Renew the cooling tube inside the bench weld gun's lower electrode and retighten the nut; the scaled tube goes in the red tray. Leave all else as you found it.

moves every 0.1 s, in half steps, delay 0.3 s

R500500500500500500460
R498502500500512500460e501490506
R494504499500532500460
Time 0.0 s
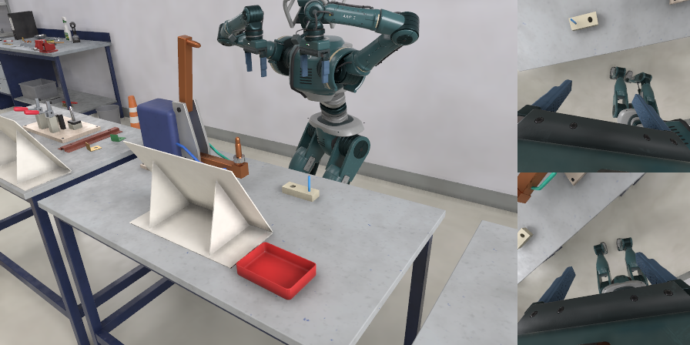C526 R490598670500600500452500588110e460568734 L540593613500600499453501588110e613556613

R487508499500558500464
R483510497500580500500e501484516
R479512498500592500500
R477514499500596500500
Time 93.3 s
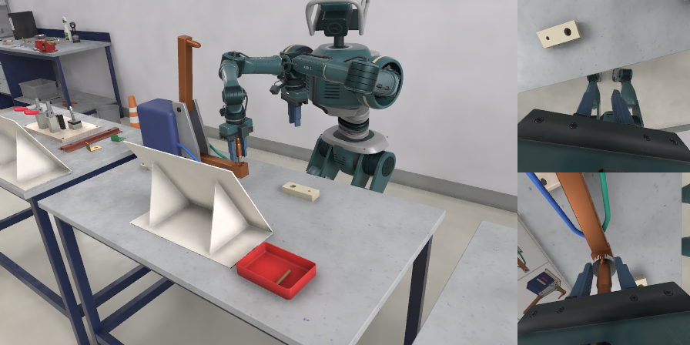C526 R473649586500600501583500555039e468585660 L522631611500600500459500591030e566577549

R500500492498606500500
R500500492498580500500
R498500492498552502500
R498500492498540502500
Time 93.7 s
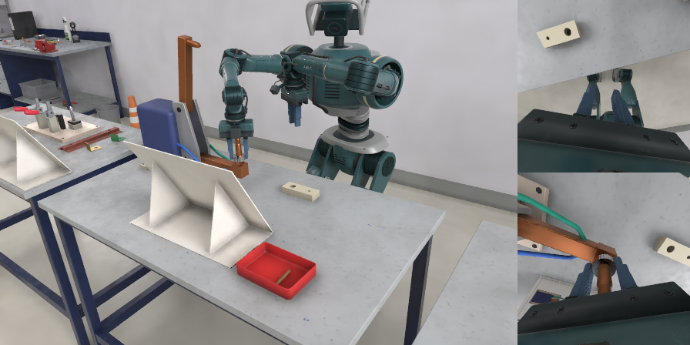C526 R473650586501600501597500478039e469582659 L522631611500600500459500591030e566577549

R498500492498536502500
R498500492498536502500
R498500492498542502500
R496500493498566502500
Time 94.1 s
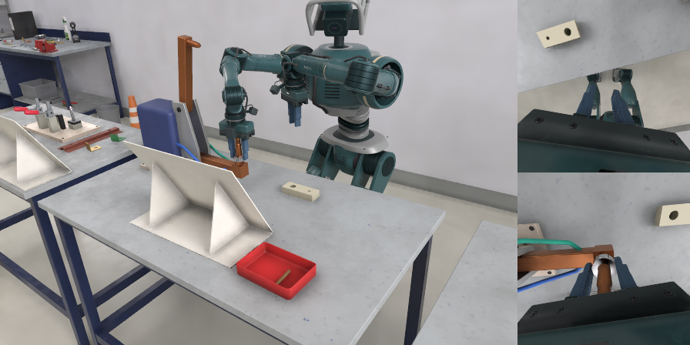C526 R473650586501600501584500446039e469582659 L522631611500600500459500591030e566577549

R496500493498594502500
R496500493498608502500
R497500495498610502500e511480496
R497500495500610502500
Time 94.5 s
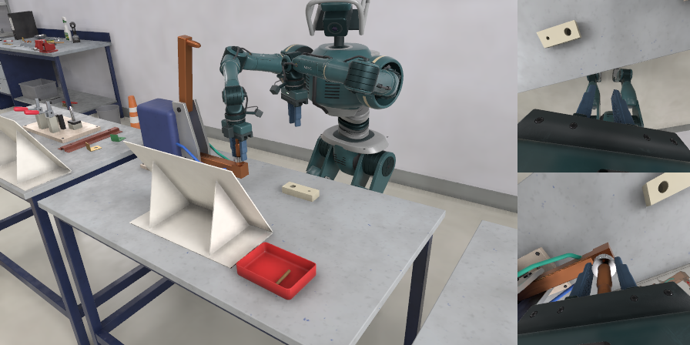C526 R473650586501600501549500413039e470580659 L522631611500600500459500591030e566577549

R497500495500612502500
R497500497500612502500
R497500497500612502500
R497500497500610502500
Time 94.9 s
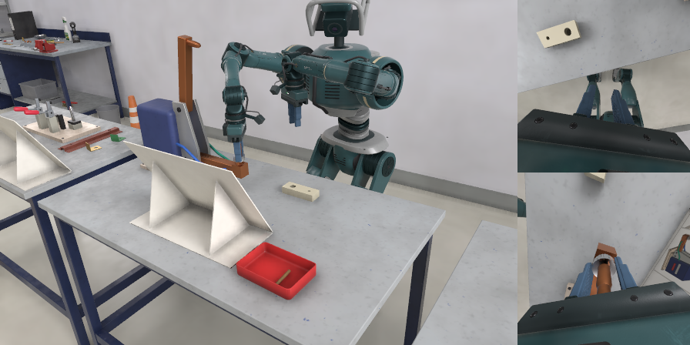C526 R473650585501600500470500405039e472576658 L522631611500600500459500591030e566577549

R498500498500602500500
R498500498500566500500
R498500498500526500500
hold
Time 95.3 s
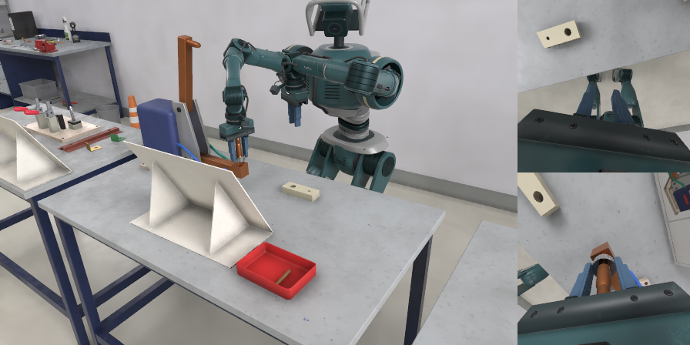C526 R473650585500600500411500455039e474573657 L522631611500600500459500591030e566577549

hold
R498500498500454500514
R498500498498408500507
R500500500500388500500
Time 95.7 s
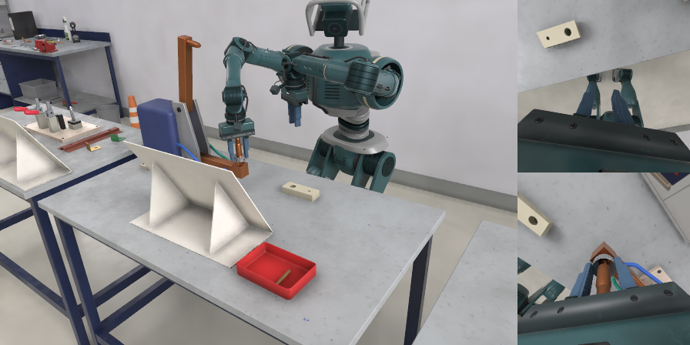C526 R473650585500600500406500465039e474573657 L522631611500600500459500591030e566577549

R500500502500390500500
R500500500500390500500e493510504
R500502500500390500500
R500500500500390500500
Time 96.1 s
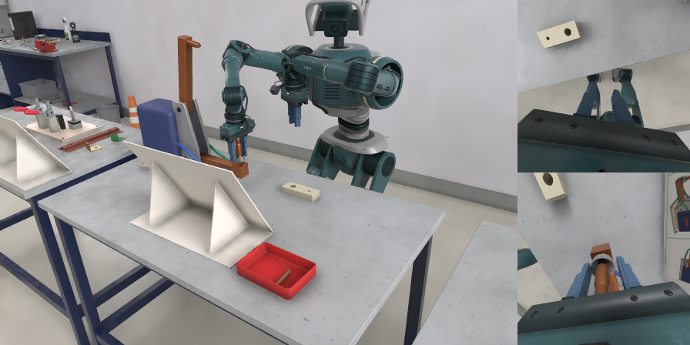C526 R473649585500600500454500411046e472576658 L522631611500600500459500591030e566577549

R500500500500390500500
R500500500500390500500
R500500500500388500500
R500500500500388500500
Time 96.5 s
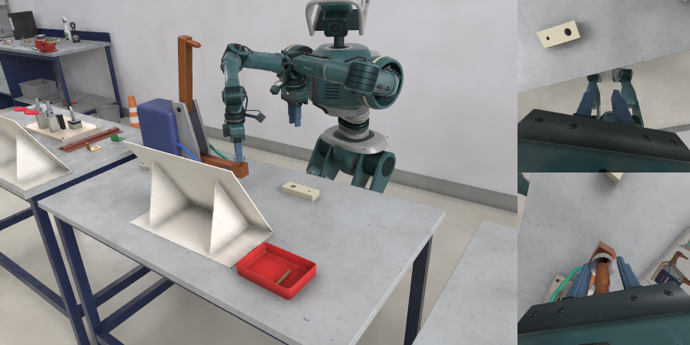C526 R473650585500600500533500406046e470579659 L522631611500600500459500591030e566577549

R500500500500388500500
R500500500500390500500
R500502500500390500500
R500500500500390500500e497508503
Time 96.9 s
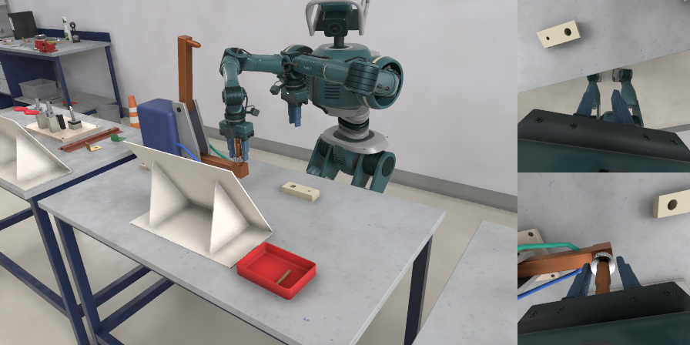C526 R473649585500600500592500461046e469583659 L522631611500600500459500591030e566577549

R500500500500390500500
R500500500500390500500
R500500500500390500500
R500500500500390500500
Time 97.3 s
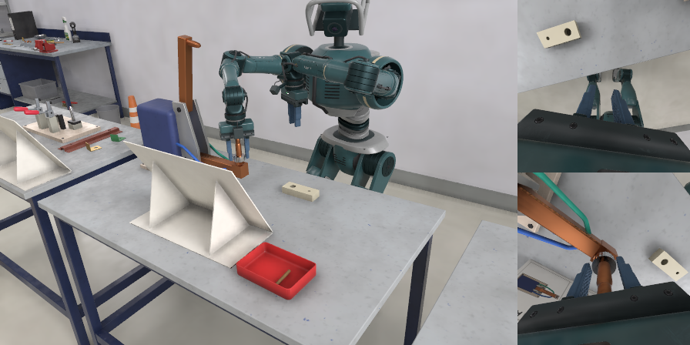C526 R473649585500600500592500540046e468585659 L522631611500600500459500591030e566577549

R500502500500390500500
R500500500500388500500
R500500500500388500500e500502498
R500500500502390500500
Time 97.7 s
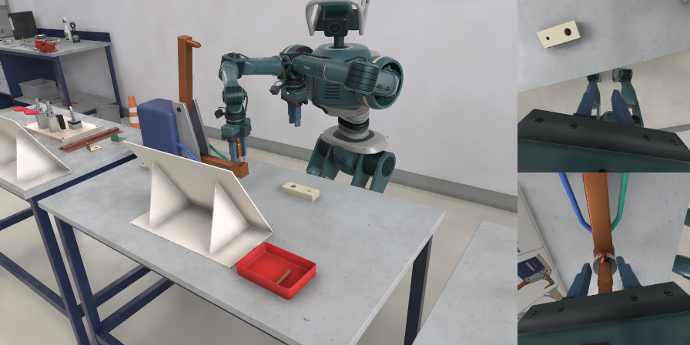C526 R473650585500600500533500594046e467588660 L522631611500600500459500591030e566577549

R500500500500390500500
R500500500500388500500
R500500502500390500500
R500500500500390500500
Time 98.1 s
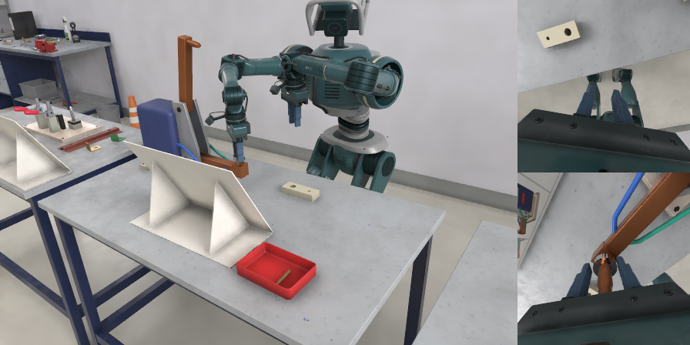C526 R473650585500600500453500588046e467589660 L522631611500600500459500591030e566577549

R500500500500396500500
R500500500500434500500
hold
hold
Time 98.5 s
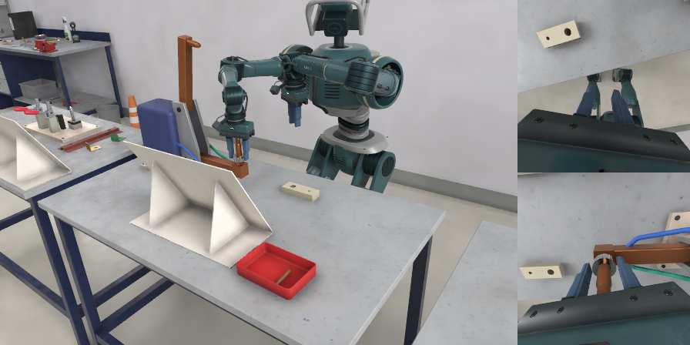C526 R473650585500600500404500528046e466591660 L522631611500600500459500591030e566577549

hold
R500500500500546500460
R500500500500590500460
R500500500500608500460
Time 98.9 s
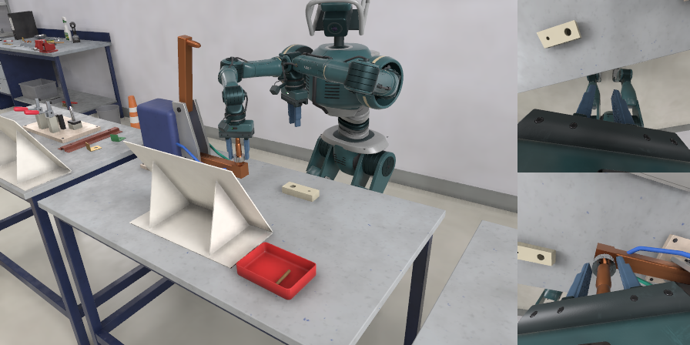C526 R473650585500600500402500518046e466591660 L522631611500600500459500591030e566577549

R502500500500610500461e503488497
R502500500500610500500
R502500498500612500500
R502500498500612500500
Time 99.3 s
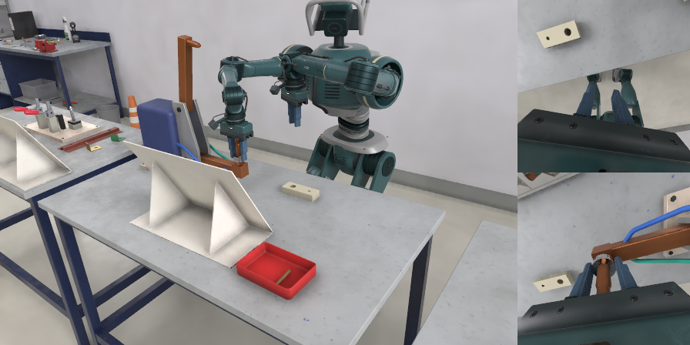C526 R473650585500600500438500579039e466589660 L522631611500600500459500591030e566577549

R503500497500612500500
R503500497500612500500e505486497
R503500495500610500500
R503500495500610500500
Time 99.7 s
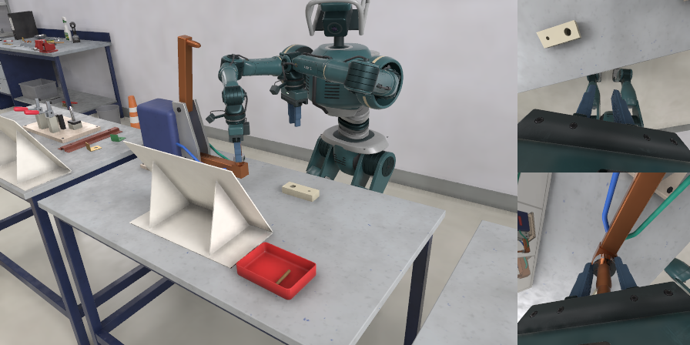C526 R473650585500600500516500599039e467588660 L522631611500600500459500591030e566577549

R503500495500606500500
R503500493498580500500
R501500494498552498500
R501500494498540498500
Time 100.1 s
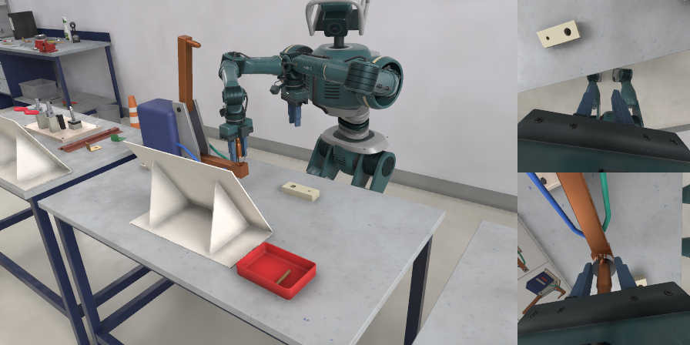C526 R473650586500600501582500557039e468585660 L522631611500600500459500591030e566577549

R501500494498538500500
R500500492498536500500
R500500492498540500500
R500500492498566500500
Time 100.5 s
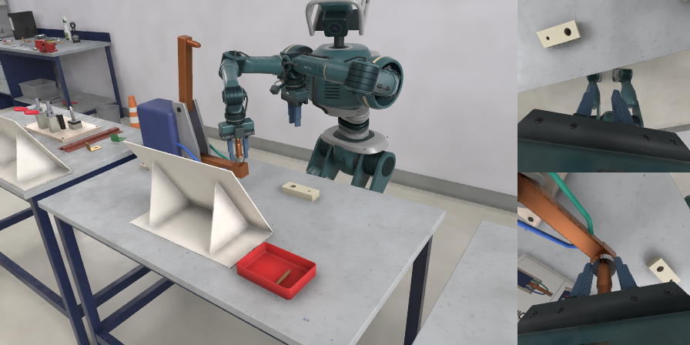C526 R473650586500600501597500525039e468585660 L522631611500600500459500591030e566577549

R500500492498594500500e507484496
R498500492498608500500
R499500496498610500500
R499500496498612502500
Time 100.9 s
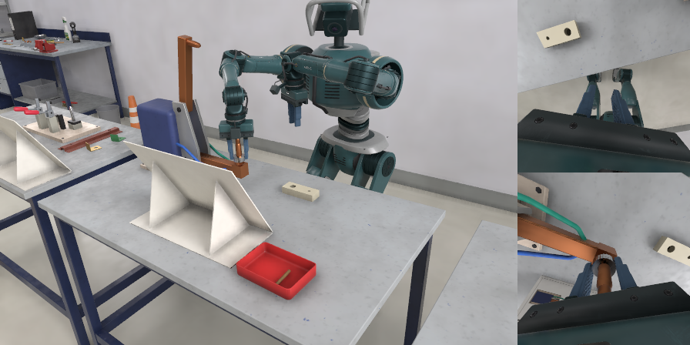C526 R473650585500600501597500477038e469583659 L522631611500600500459500591030e566577549

R499500496498612502500
R499500496498610502500
R499500496500610502500
R499500496500610502500
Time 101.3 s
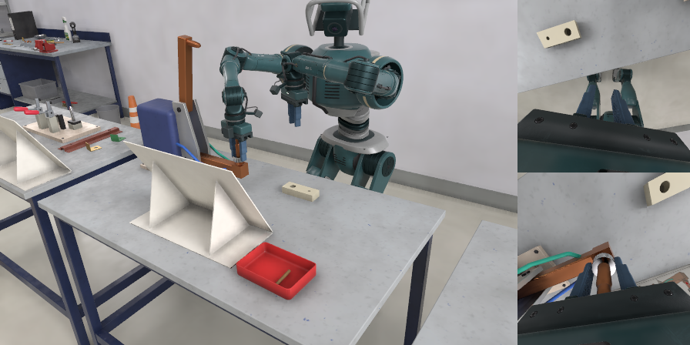C526 R473650585501600500550500413038e470580659 L522631611500600500459500591030e566577549

R499500496500612502500e515478493
R499500496500610500500
R499500496500610500500
R499500496500610500500
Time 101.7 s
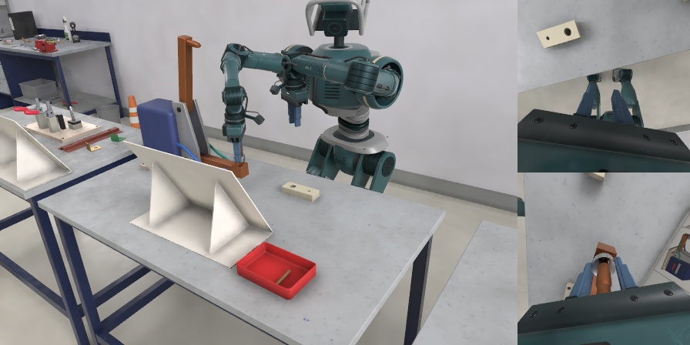C526 R473650585500600500470500405038e471577658 L522631611500600500459500591030e566577549

R501500496500604500500
R499500496500566500500
hold
hold
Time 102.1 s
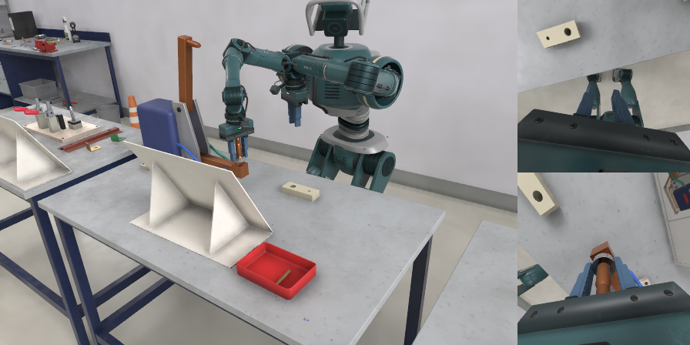C526 R473650585500600500411500455038e474573658 L522631611500600500459500591030e566577549

hold
R500500500500500500500
hold
hold
hold
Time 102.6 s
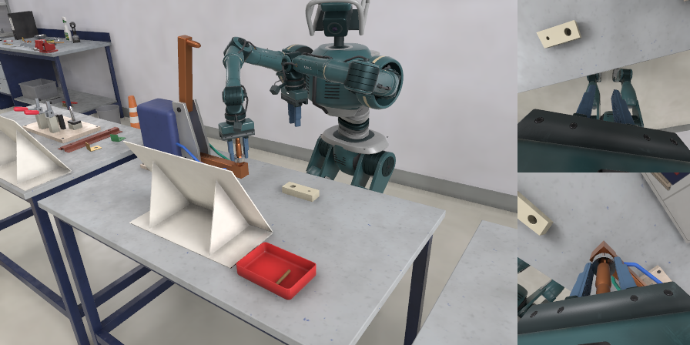C526 R473650585500600500406500465038e474573658 L522631611500600500459500591030e566577549

R500500498500454500514
R499500496500408500508
R499500496500390500500
R500500500500390500500
R500500500500390502500
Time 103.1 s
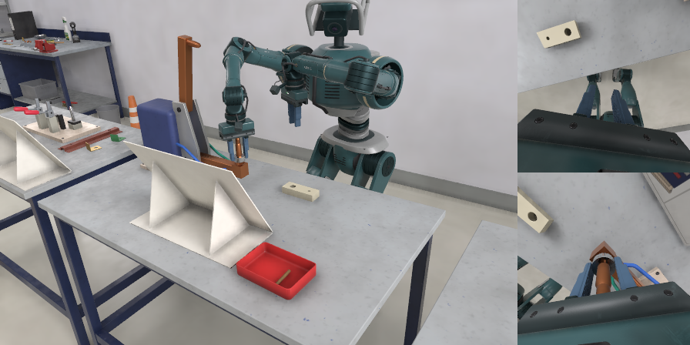C526 R473650585500600500417500445045e473575658 L522631611500600500459500591030e566577549

R500502500500390502500
R500500500500388500500
R500500500500388500500
R500500500500390500500
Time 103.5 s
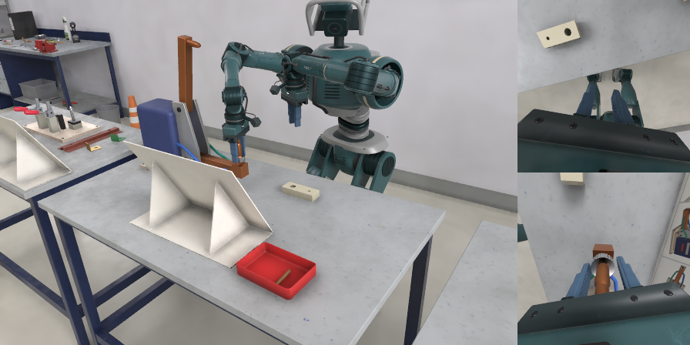C526 R473650585500600500483500401046e471578658 L522631611500600500459500591030e566577549

R500502500500390500500
R500500500500390500500
R500500500500388500500
R500500500500388500500e498506500
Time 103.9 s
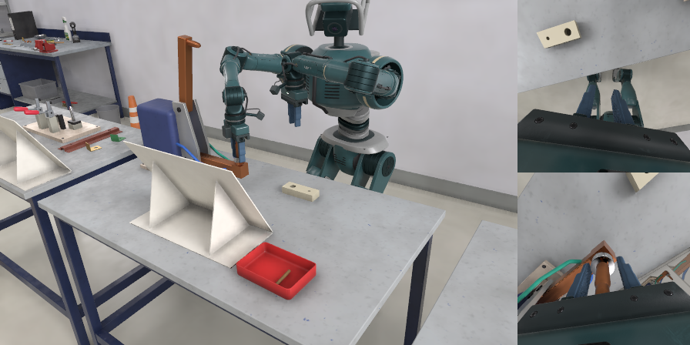C526 R473650585500600500561500421046e469582659 L522631611500600500459500591030e566577549

R500500500500390500500
R500500500500390500500
R500500500500390500500
R500500500500388500500
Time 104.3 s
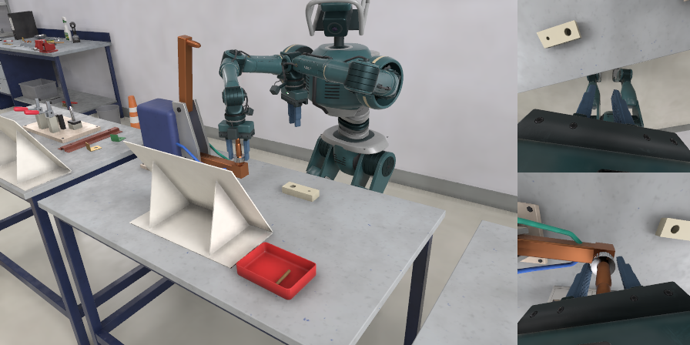C526 R473650585500600500600500491046e468584659 L522631611500600500459500591030e566577549

R500500500500388500500
R500502500500390500500
R500500500500390500500
R500500500500390500500
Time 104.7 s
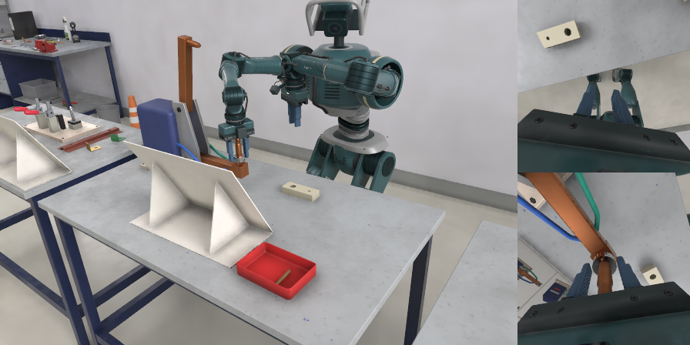C526 R473650585500600500574500567046e467587660 L522631611500600500459500591030e566577549

R500500500500390500500
R500502500500388500500e500500500
R500500500500388500500
R500498500500388500500
